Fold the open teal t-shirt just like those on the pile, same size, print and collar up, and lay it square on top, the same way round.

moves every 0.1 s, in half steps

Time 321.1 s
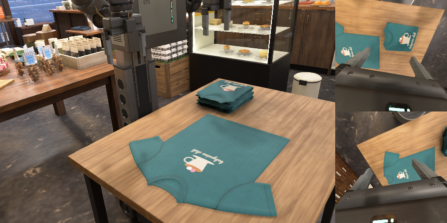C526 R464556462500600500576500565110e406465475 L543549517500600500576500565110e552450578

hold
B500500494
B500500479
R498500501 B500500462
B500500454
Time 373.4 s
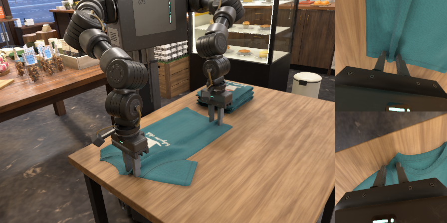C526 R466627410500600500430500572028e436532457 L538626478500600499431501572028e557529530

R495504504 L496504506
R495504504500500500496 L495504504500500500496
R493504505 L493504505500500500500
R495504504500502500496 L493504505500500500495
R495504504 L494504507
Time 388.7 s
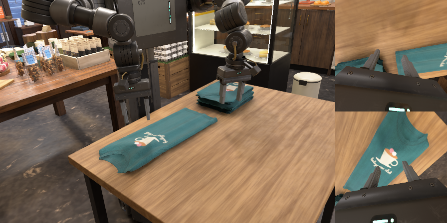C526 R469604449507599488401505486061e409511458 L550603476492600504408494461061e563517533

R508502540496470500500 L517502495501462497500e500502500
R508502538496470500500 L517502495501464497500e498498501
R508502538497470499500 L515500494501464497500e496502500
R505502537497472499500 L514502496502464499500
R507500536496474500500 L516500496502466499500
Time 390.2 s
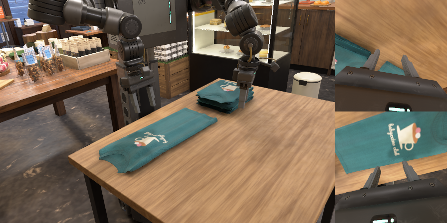C526 R473605472516598486428501431061e413512457 L561605472493600502462500407061e560521531

R502500504500496500500
hold
hold
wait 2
R503500501 B500500498
L497498499 B500500496
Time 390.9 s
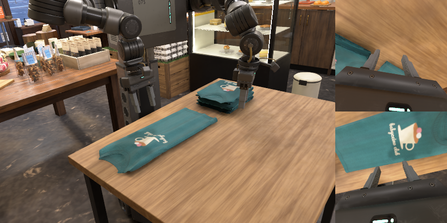C526 R473605472516598486428502430061e413512457 L560605472493600502462500407061e560521531

R504500500500498500500 L494498496 B500500494
R507500501 L491500493500502500500 B500500492
R510500502500498500500 L489500494 B500500489
R513500501500496500500 L489500494500502500500 B500500487
R518498501500496500500 L491498493500502500500 B500500486
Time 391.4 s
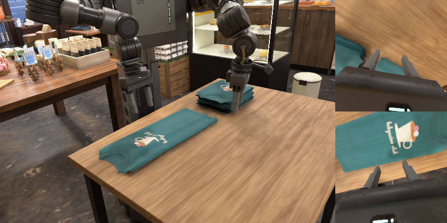C526 R471605472515598486427502431061e411512459 L553604467493600503458500409061e554522527

R522498501500496500500 L493500494 B500500485
R527500502500494500500 L494500496500502500500 B500500483
R529500503500492500500 L494500496 B500500482
R531500502500492500500 L492500497 B500500481
R533498501500492500500 L494500496500502500500 B500500480
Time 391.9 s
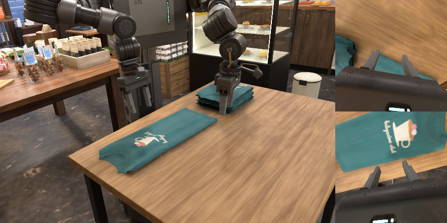C526 R469605472515598486427501432061e408512462 L542605460494600503451500413061e545522521

R536500502500492500500 L495500498 B500500478
R538500503500492500500 L495500498 B500500477
R540500502500492500500e539494499 L495500498 B500500477
R542498502500492500500 B500500477
R545498503500490500500 L497498499 B500500477
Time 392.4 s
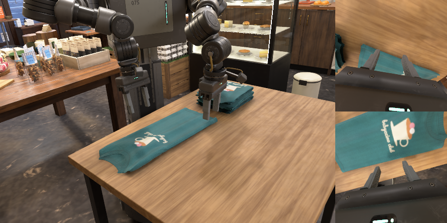C526 R468605472515598486425501433061e405511467 L528605454494600504443500418061e536523514

R545500505500490500500 B500500476
R545500503499490498500 B500500476
R544500501499490498500 B500500477
R546500502500490500500 B500500477
R547500504500490500500 B500500478
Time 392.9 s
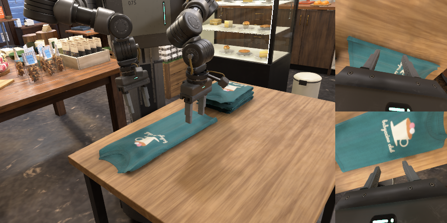C526 R468605472515598486426502433061e404512472 L516604449494600505436500423061e527523508

R545500503500490500500 L503500501 B500500479
R542498502500490500500 L505500502 B500500479
R540498502500490500500 B500500480
R538500501500492500500 L505500502 B500500482
R538500503500492500500 L505500502 B500500484
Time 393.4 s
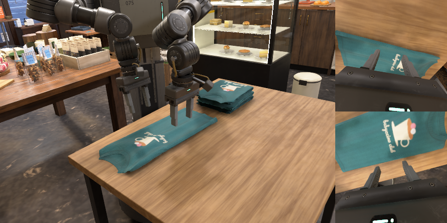C526 R469605472515598486426502433061e403512476 L504605446495600505430500429061e521523503

R538500501500492500500e533492501 L508500503500498500500 B500500485
R534500503500492500500e529494501 L510500502 B500500486
R529498501500494500500 L510498502 B500500488
R525498502499494498500 L507498501498498501500 B500500490
R524500501499494498500 L508500503 B500500493
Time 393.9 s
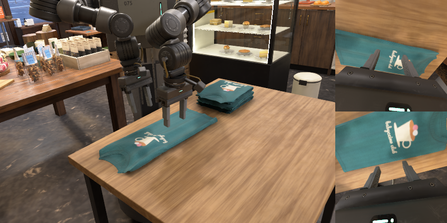C526 R470605472516598486427502432061e404512479 L498605444495600505428499431061e520522500

R520500502 L512500502500498500500 B500500494
R518500501500496500500 L512500502 B500500496
R512500502 L510500502500498500500
R509500501 L509500505
R507498501 L510500502500498500500
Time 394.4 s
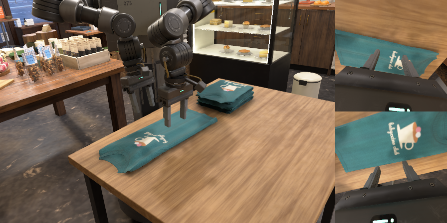C526 R473605472516598486428502431061e406512480 L500605445495600505428499431061e523521499

R507498501500498500500 L508500503
hold
R500500500
hold
hold
R500508500 L501508502
